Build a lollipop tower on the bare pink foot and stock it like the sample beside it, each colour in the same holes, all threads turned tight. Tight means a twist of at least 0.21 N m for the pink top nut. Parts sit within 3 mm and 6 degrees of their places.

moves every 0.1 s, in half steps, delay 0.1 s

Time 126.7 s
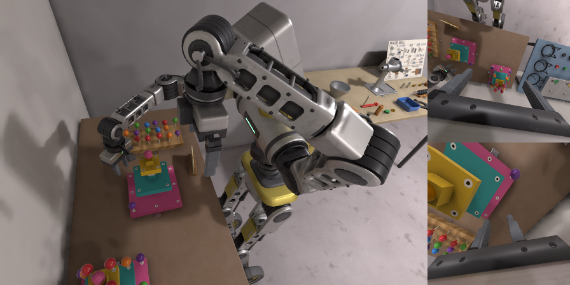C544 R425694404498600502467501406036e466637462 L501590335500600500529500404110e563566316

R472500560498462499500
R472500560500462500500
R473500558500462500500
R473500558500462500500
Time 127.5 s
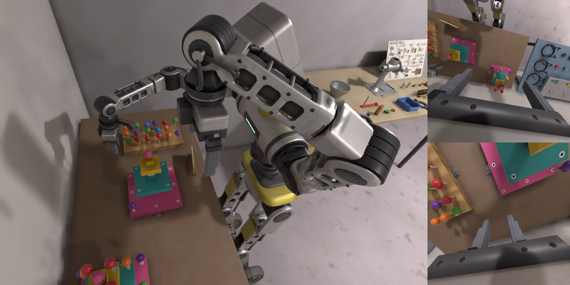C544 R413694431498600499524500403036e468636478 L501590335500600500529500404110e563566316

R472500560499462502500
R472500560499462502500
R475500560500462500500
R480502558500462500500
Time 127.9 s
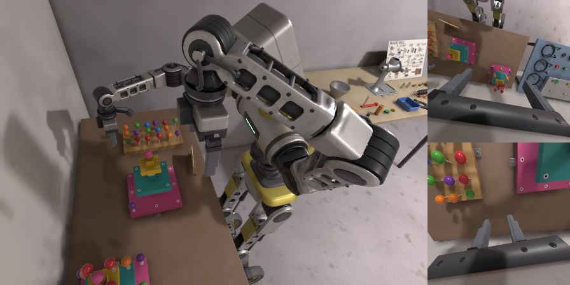C544 R407694444498600498550499414036e469636483 L501590335500600500529500404110e563566316

R489506555499462502500
R499508554499462502500
R515512552499462502500
R526516549499462502500
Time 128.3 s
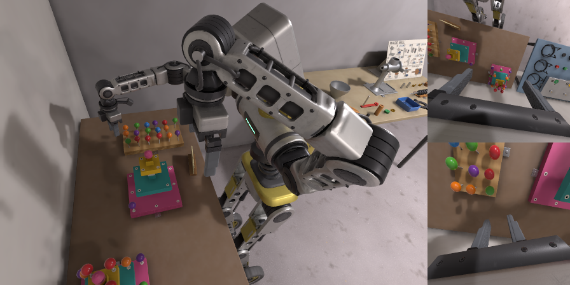C544 R408696456497600496573499431036e472637490 L501590335500600500529500404110e563566316

R534518547501462503500
R540520546501462503500e534498559
R542522545499462502500
R542520545499462502500
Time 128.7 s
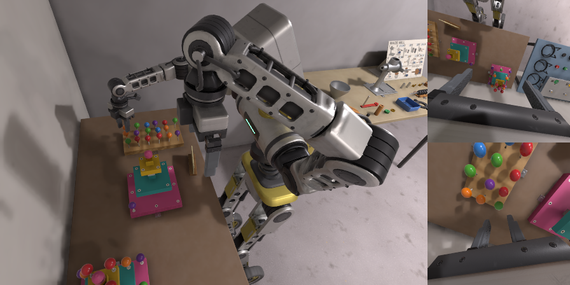C544 R415700465496600495588501452036e479637503 L501590335500600500529500404110e563566316

R544520546500462500500
R544520546500462500500
R542520545499464502500
R542520545499464502500
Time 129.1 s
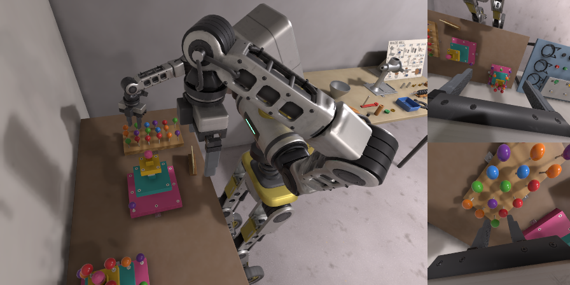C544 R426705476497600494598502482036e488638513 L501590335500600500529500404110e563566316

R542520545499462502500
R542524543501464503500
R530540531501474503500
R515556517499484502500
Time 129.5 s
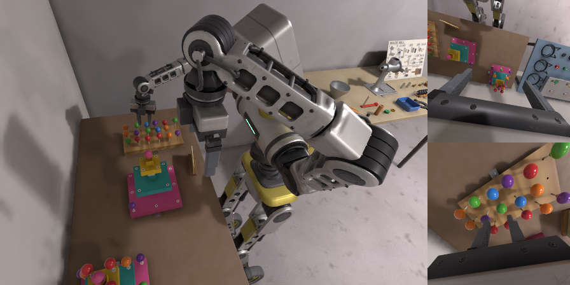C544 R433710483496600493600504504036e497637520 L501590335500600500529500404110e563566316

R504560505
R499554497
R499532497
hold
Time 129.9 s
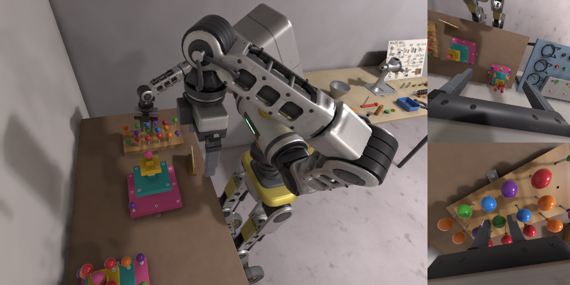C544 R434721484496600493600504507036e495641519 L501590335500600500529500404110e563566316

R500500500500500500500
hold
R498498499500500500487
hold
R500500500
